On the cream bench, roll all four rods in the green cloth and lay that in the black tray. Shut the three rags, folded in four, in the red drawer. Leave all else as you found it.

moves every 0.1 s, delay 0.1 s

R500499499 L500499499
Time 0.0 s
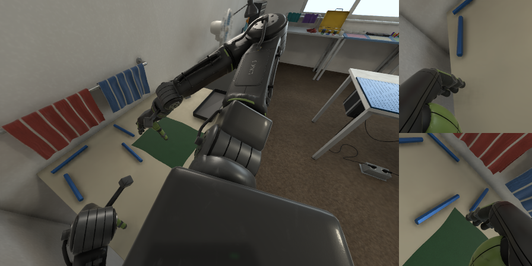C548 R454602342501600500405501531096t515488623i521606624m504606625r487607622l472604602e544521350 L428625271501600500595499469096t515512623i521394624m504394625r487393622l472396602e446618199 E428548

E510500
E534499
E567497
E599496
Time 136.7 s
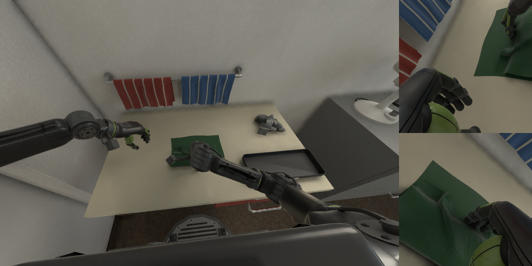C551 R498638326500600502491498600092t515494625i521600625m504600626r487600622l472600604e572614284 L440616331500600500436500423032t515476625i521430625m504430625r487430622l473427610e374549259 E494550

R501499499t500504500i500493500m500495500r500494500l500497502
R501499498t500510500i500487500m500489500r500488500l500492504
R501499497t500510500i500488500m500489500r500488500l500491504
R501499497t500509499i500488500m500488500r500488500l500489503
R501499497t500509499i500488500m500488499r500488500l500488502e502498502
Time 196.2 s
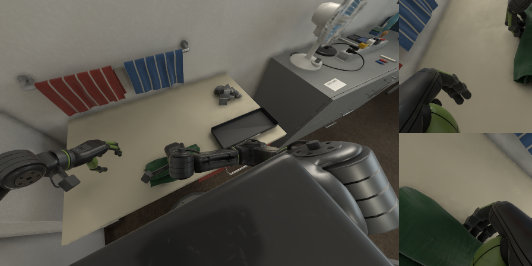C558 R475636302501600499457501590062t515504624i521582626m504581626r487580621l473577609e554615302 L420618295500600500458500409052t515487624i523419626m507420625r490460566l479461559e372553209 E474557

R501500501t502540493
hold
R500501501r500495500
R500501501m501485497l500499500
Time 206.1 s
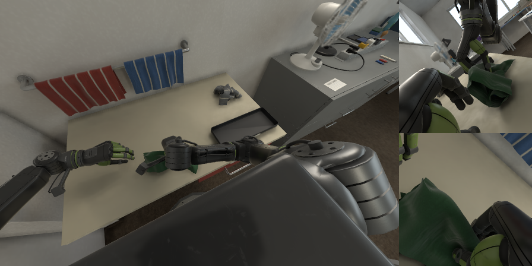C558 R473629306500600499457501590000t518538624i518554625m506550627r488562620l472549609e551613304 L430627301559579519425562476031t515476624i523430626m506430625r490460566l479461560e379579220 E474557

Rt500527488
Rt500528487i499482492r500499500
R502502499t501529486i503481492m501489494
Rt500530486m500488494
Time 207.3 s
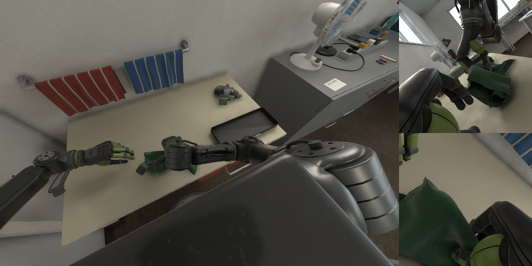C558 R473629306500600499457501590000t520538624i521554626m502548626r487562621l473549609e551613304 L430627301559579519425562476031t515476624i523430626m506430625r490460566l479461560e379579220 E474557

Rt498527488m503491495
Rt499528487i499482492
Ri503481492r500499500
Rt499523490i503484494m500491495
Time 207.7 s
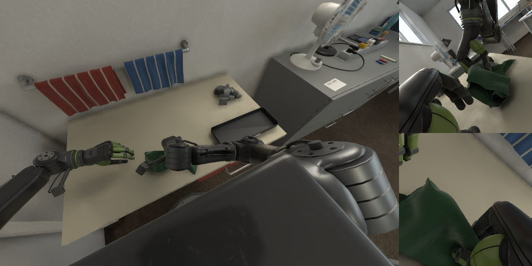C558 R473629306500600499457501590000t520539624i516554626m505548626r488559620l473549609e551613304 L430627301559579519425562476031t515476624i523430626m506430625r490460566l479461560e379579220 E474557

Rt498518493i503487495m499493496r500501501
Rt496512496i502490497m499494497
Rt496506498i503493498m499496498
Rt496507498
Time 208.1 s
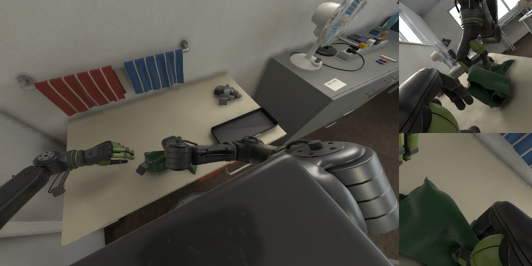C558 R473629306500600499457501590000t520539624i519554626m504548626r488559621l473549609e551613304 L430627301559579519425562476031t515476624i523430626m506430625r490460566l479461560e379579220 E474557

Rt496509497i500492497
Rt496511497m501495498
Rt496512496i499491496m501495497r499500500
Rt497513495i499490496
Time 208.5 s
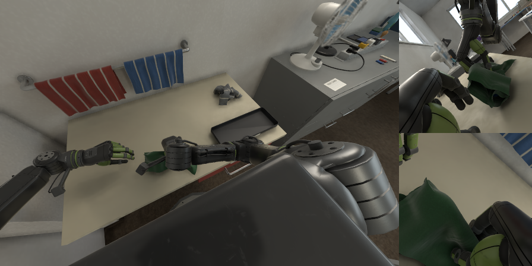C558 R473629306500600499457501590000t520538624i521554626m503548626r488560621l473549609e551613304 L430627301559579519425562476031t515476624i523430626m506430625r490460566l479461560e379579220 E474557

Rt497514495r500499500
Rt497515495i499489496m501494497
Ri499488496
Rt497517494m501493497r500499500
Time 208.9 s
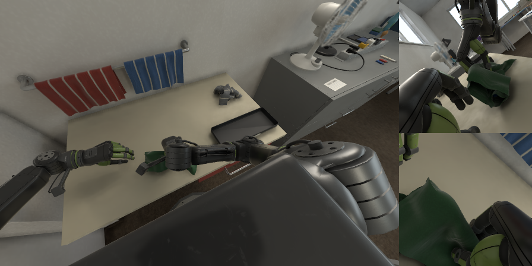C558 R473629306500600499457501590000t520538624i521554626m504548626r488559621l473549609e551613304 L430627301559579519425562476031t515476624i523430626m506430625r490460566l479461560e379579220 E474557

R501501500t497518493i500487495m501493496
R501500501t498519492i500486494r500498499
R501499501t498520492m500492496
R501498501t497521491i498485494
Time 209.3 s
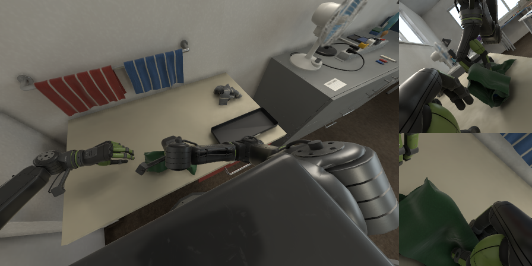C558 R473629306500600498457502590000t520538624i522554626m505548626r488558621l473549609e551613304 L430627301559579519425562476031t515476624i523430626m506430625r490460566l479461560e379579220 E474557

R500496502t498522491
R500495502t498523490i498484493m502492495
R500494502t498524489i499483493
R500494502t499525489m502492495
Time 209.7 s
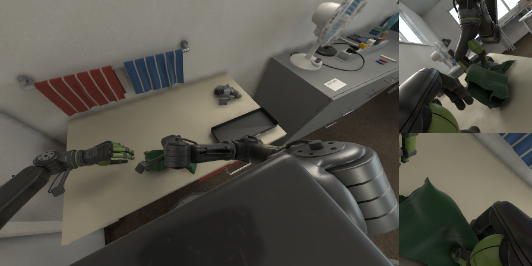C558 R473628307500600498457502590000t520539624i520554626m503547626r488557620l473549609e550613305 L430627301559579519425562476031t515476624i523430626m506430625r490460566l479461560e379579220 E474557

R500495501t499526488i499482492m501491495
R501496501t499527487r500499500
R501496501t499528487i499481492
Rt499528486
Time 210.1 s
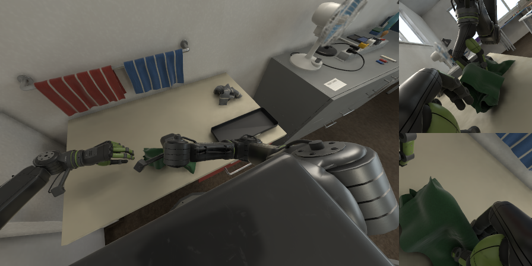C558 R473627307500600499457501590000t520539624i518554626m505547626r488556620l473549609e549613305 L430627301559579519425562476031t515476624i523430626m506430625r490460566l479461560e379579219 E474557

R501497500t499529485i502480491m500491494r500499500
Rt499530485m500491494
Rt499531484i502479490m500490494r500499500
Ri499478490r500499500
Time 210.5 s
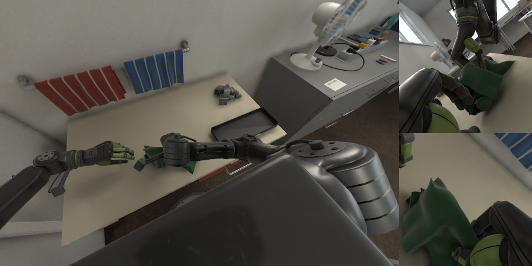C558 R473626308500600499457501590000t522540624i521554626m505546625r488555620l473549609e549612305 L430627300559579519425562476031t515476624i523430626m506430625r490460566l479461560e379579219 E474557

Rt497531483r500498500
hold
hold
Rr500498499
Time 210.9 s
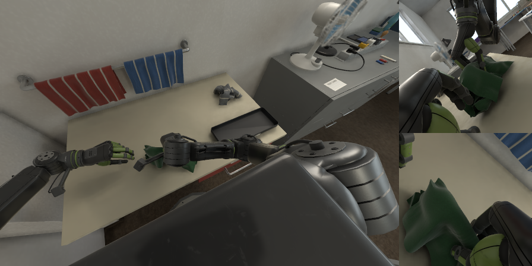C558 R473626308500600499457501590000t522541623i519555626m503543623r488554620l473549609e549612305 L430627300559579519425562476031t515476624i523430626m506430625r490460566l479461560e379579219 E474557

Rt498530484
hold
hold
R501499500
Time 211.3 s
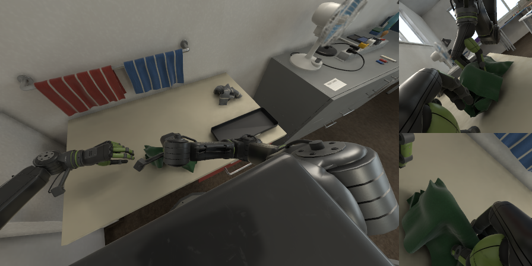C558 R473626308500600499457501590000t522541623i519555626m503543623r488552620l473549609e549612305 L430627300559579519425562476031t515476624i523430626m506430625r490460566l479461560e379579219 E474557

R501500501
R500501503500501500500
R500502504
R500502505
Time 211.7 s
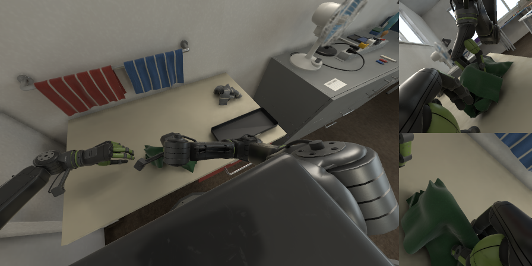C558 R472627308500600499457501590000t522541623i519555626m503543623r488552620l473549609e549612305 L430627301559579519425562476031t515476624i523430626m506430625r490460566l479461560e379579219 E474557

R500502506
R499502506
R498502506e500496505
R498502507
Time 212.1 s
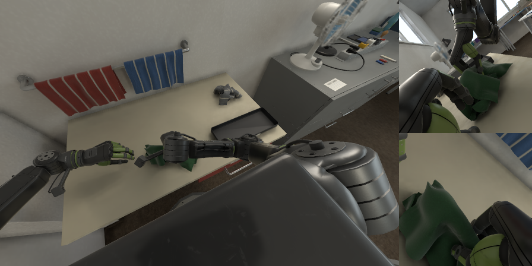C558 R472628311500600498457501590000t522541623i519555626m504543623r488552620l473549609e550612306 L430627301559579519425562476031t515476624i523430626m506430625r490460566l479461560e379579219 E474557

R498503508
R499504508
R499505507
R499507507501500499500
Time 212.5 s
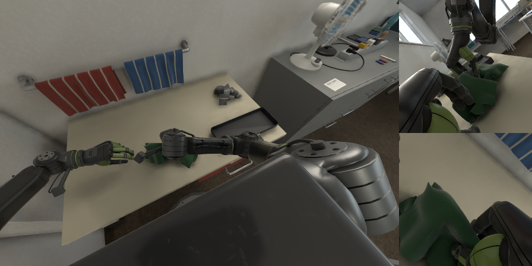C558 R470629314500600498457502590000t522542623i519556627m503543623r488552620l473549609e550611308 L429627301559579519425562476031t515476624i523430626m506430625r490460566l479461560e379579220 E474557

R499509507
R499510506
R499511505
R499512503
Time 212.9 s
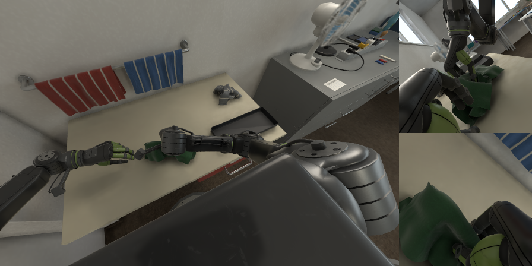C558 R469629317500600499457501590000t522544622i519557627m503543624r488552620l473549609e549610309 L429627301559579519425562476031t515476624i523430626m506430625r490460566l479461560e378579220 E474557

R500511502t498526486
hold
R501509498m502494496
hold
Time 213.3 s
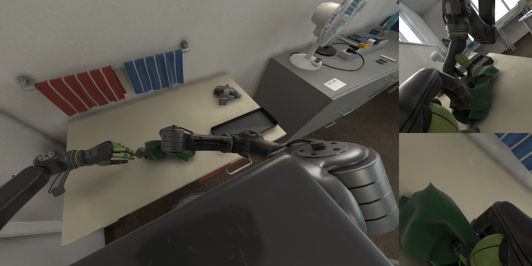C558 R469630318500600499457501590000t522546621i519559627m503544624r488552620l473549609e550610309 L429627301559579519425562476031t515476624i523430626m506430625r490460566l479461560e378579220 E474557

hold
R501510498t497518491i500478491m501498498r500504501l498504501
Rt494493502i501502499m499516503r499514504l495518503
Rt493463505i502524500m499542504r498531504l497538500
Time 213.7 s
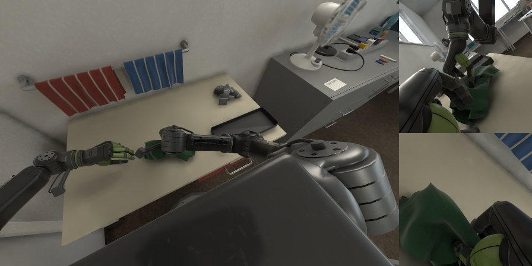C558 R469631318500600499457501590000t522547621i518559627m503544624r488553620l472550609e550610309 L429627301559579519425562476031t515476624i523430626m506430625r490460566l479461560e378579220 E474557

Rt494451505i504534498m499544502r499538501l502536498
Rt495442503i504535497m502533499r501529499l503527496
Rt498456494i502519497m502515497l501515496
Rt498471492i501505499m502508498r501506499l501508497
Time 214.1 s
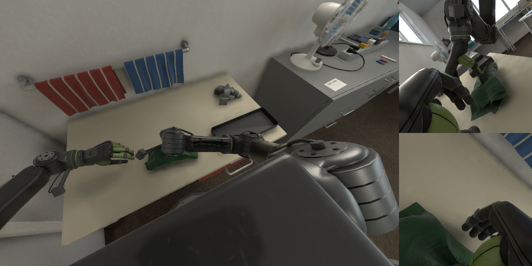C558 R469633318501600499457501590067t516508626i520591626m502588627r486590623l471589609e551611308 L430627301559579519425562476031t515476624i523430626m506430625r490460566l479461560e379579219 E474557

hold
Rt500493497
Rt501500500m500501500
Rt502504501
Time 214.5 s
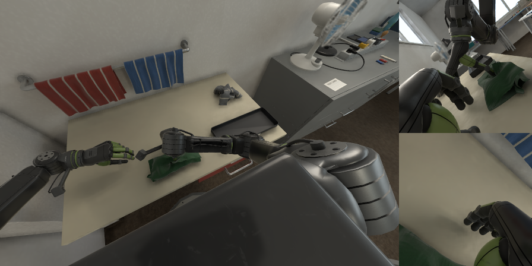C558 R469633317501600499457501590096t514481619i521596625m504595625r487596622l472595607e551611308 L430627300559579519425562476031t515476624i523430626m506430625r490460566l479461560e379579219 E474557

R501500499t502507502
Rt502509502
Rt500510502
Rt497509502
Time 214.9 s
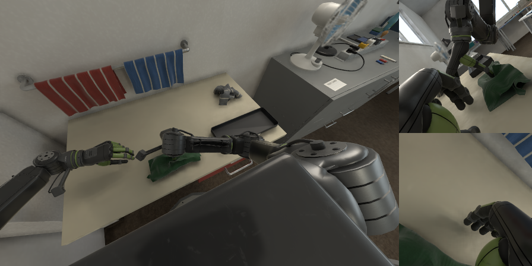C558 R469633317501600499457501590093t517488621i521596625m504596625r487596622l473595607e551611308 L430627300559579519425562476031t515476624i523430626m506430625r490460566l479461560e379579219 E474557

Rt495507502
Rt496504502
Rt500502501
Rt502500501
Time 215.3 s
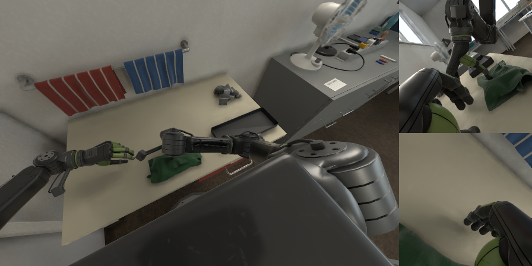C558 R469633317501600499457501590084t513497623i521596625m504596625r487596622l472595607e551611308 L430627300559579519425562476031t515476624i523430626m506430625r490460566l479461560e379579219 E474557

hold
R501500500
hold
hold
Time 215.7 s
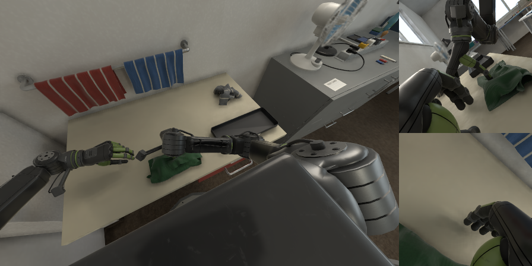C558 R469633317501600499457501590084t514497624i521596625m504596625r487596622l472595607e551611308 L430627301559579519425562476031t515476624i523430626m506430625r490460566l479461560e379579219 E474557

hold
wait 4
R501500499
hold
hold
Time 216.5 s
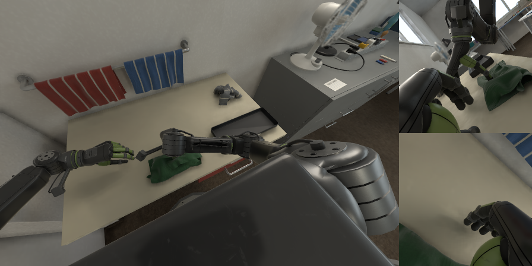C558 R469634317501600499457501590084t515497624i521596625m504596625r487596622l472595607e551611308 L430627301559579519425562476031t515476624i523430626m506430625r490460566l479461560e379579219 E474557

hold
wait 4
R502494500
R502489501
R502482501501500501500
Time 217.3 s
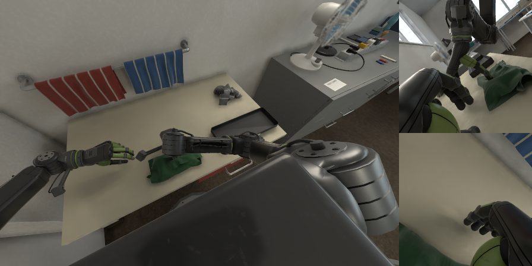C558 R469633317501600499457501590084t515497624i521596625m504596625r487596622l472595607e551611308 L430627301559579519425562476031t515476624i523430626m506430625r490460566l479461560e379579219 E474557

R503477502501499501500
R507476506501495501500
R511478510500491500500
R512484511500487500500
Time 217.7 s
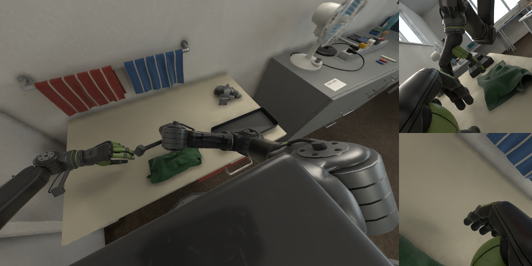C558 R470624319500600500455500589084t515497624i521596625m504596625r487596622l472595607e550609311 L430627301559579519425562476031t515476624i523430626m506430625r490460566l479461560e379579219 E474557

R511490510500484500500
R511493509500484500500e525486511
R511494509500484500500
R510495508500484500500
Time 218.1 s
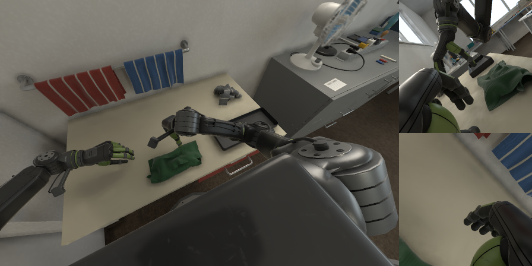C558 R475619323500600500436500577084t515497624i521596625m504596625r487596622l472595607e559603316 L430627300559579519425562476031t515476624i523430626m506430625r490460566l479461560e379579219 E474557

R510496508500484500500
R511497508500484500500
R512497509500484500500
R513497509500484500500
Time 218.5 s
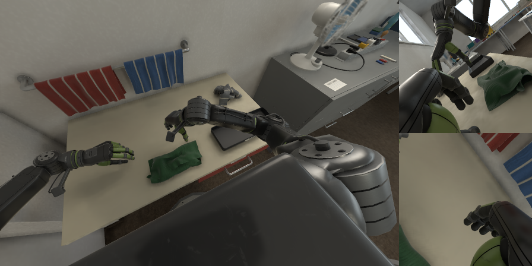C558 R479618327501600500419501559084t515497624i521596625m504596625r487596622l472595607e570598318 L430627300559579519425562476031t515476624i523430626m506430625r490460566l479461560e379579219 E474557

R513497508500484501500
R513497508500483501500
R514498508500484500500
R515498507500484500500
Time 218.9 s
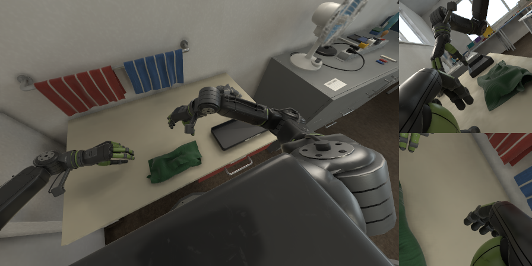C558 R484617331500600500407500537084t515497624i521596625m504596625r487596622l472595607e579591319 L430627300559579519425562476031t515476624i523430626m506430625r490460566l479461560e378579219 E474557

R516498506500484500500
R516497506501484500500
R515498505501484500500
R514498505500486500500
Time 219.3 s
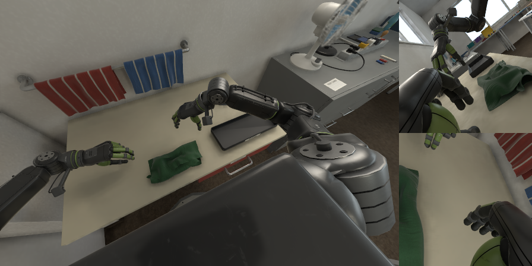C558 R491617334500600500401500513084t515497624i521596625m504596625r487596622l472595607e587586319 L429627300559579519425562476031t515476624i523430626m506430625r490460566l479461560e378579219 E474557

R513499504500488500500
R510499503500490500500
R507499501500493500500
R504499500
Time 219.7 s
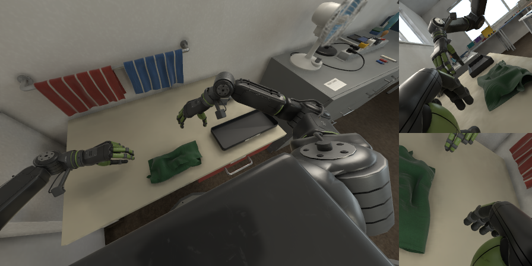C558 R496616336500600500400500494084t515497624i521596625m504596625r487596622l472595607e590582319 L429627300559579519425562476031t515476624i523430626m506430625r490460566l479461560e378579219 E474557

hold
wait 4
R500499498
hold
hold
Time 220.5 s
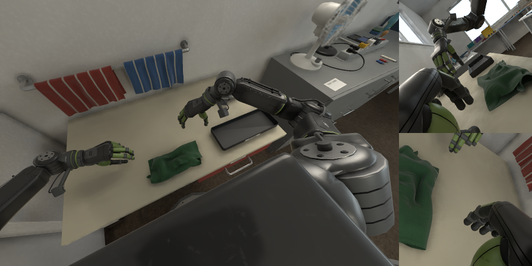C558 R497616336500600500400500491084t515497624i521596625m504596625r487596622l472595607e591582318 L429627300559579519425562476031t515476624i523430626m506430625r490460566l479461560e378579219 E474557

hold
B496500500
B483500500
B468500500
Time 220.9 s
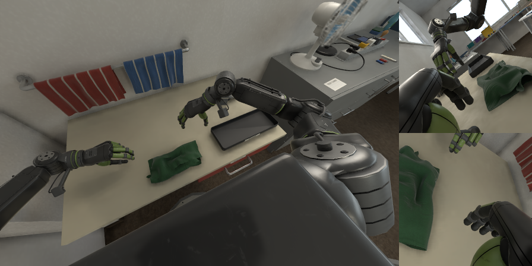C558 R497616336500600500400500491084t515497624i521596625m504596625r487596622l472595607e591582318 L430627300559579518425562476031t515476624i523430626m506430625r490460566l479461560e379579219 E474557

B456500500
B452500501
B457500501
B471501500
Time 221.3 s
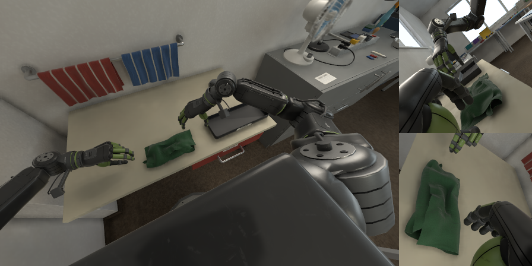C558 R497616336500600501400500491084t515497624i521596625m504596625r487596622l472595607e590582321 L429627300559579519425562477031t515476624i523430626m506430625r490460566l479461560e377579222 E474557

L498502506499500500500 B488501500
hold
hold
L500500500
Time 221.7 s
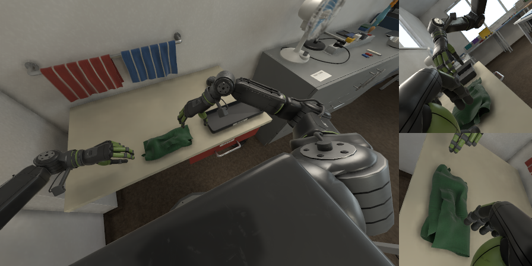C558 R496616337500600500400500491084t515497624i521596625m504596625r487596622l472595607e590582319 L429627301559579519425561476031t515476624i523430626m506430625r490460566l479461560e379579220 E474557

hold
hold
hold
hold
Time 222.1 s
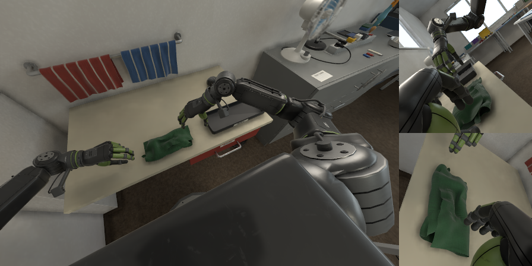C558 R497616336500600500400500491084t515497624i521596625m504596625r487596622l472595607e590582319 L429627300558579519425561476031t515476624i523430626m506430625r490460566l479461560e378579219 E474557

hold
hold
R496500496500498500500t500506500i500494500m500495500r500495500l500495502 L499499502
R490502493500495500500t500511500r500490500 L497499505500499500500
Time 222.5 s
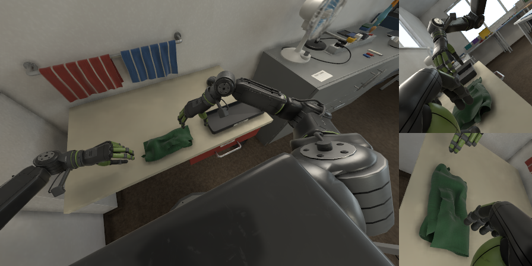C558 R496616336500600500400500491083t515497624i521596625m504596625r487596622l472595607e591582318 L429627300559579518425561476031t515476624i523430626m506430625r490460566l479461560e378579219 E474557

R483504490500492500500i500494500m500495500l500495502 L495498510500498500500e504508504
R477505487500490500500t500504500i500494500m500495500r500496500l500496501 L493498514500497500500
R472507484500488500500t500502500m500495500r500498500 L491499517500496500500
R469507483500487500500t500503500i500498500m500499500 L490499518501496500500
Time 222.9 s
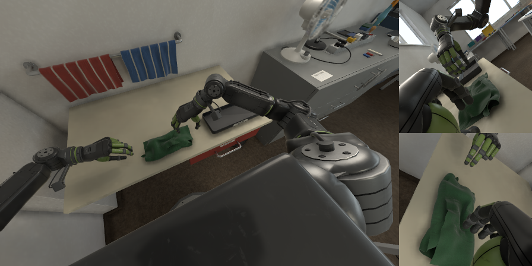C558 R488618331500600500402500478066t515507624i521588625m504589625r487587622l473588609e583586321 L426627306558579520426561473031t515476624i523430626m506430625r490460566l479461560e380581222 E474557

R471507484501487500500t501510500i500496500m500498500 L491499517501496500500e506508511
R475506485501489500500t500502500i500498500 L492498515500497500500e506507511
R482504488500492500500t500498500i500499500m500498500 L494499511500498500500
R488502492500494501500i500501500 L497498508500498500500
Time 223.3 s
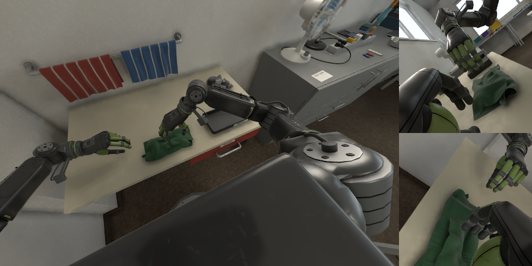C558 R476622325501600500408501461058t515513625i521584625m504586625r487586622l473588609e570590324 L423627313557579523427562470031t515476624i523430626m506430625r490460566l479461560e382584226 E474557

R494501496500497501500
Ri500501500
L501499499
hold
hold
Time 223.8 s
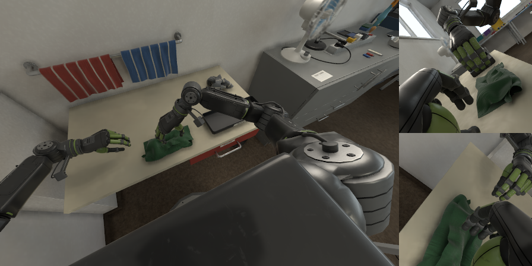C558 R473623323500600500410500457062t515509624i521585625m504586625r487586622l473588609e566591324 L422627315557579524428562469031t515476624i523430626m506430625r490460566l479461560e382584228 E474557

hold
hold
R502499500
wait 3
R499500498t500501500i500499500m500499500r500499500l500499500 L500499500
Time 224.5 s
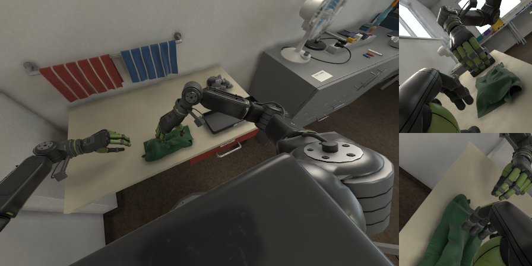C558 R474623324500600500410500457062t515509624i521585625m504586625r487586622l473588609e566591324 L422627315557579524428562469031t515476624i523430626m506430625r490460566l479461560e382584228 E474557

R498502496
R497505495
R496507494499500501500
R496510494
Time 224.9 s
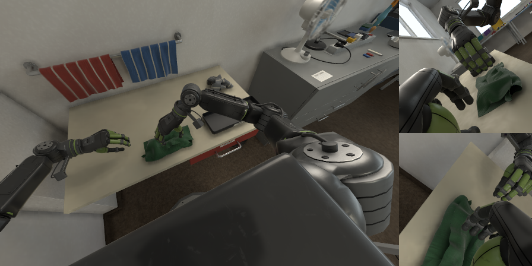C558 R472624322500600500410500457061t515509624i521585625m504585625r487585622l473587609e565592324 L422627315557579524428562469031t515476624i523430626m506430625r490460566l479461560e383584228 E474557

R496512495
R498512497
R500511498
R501509499
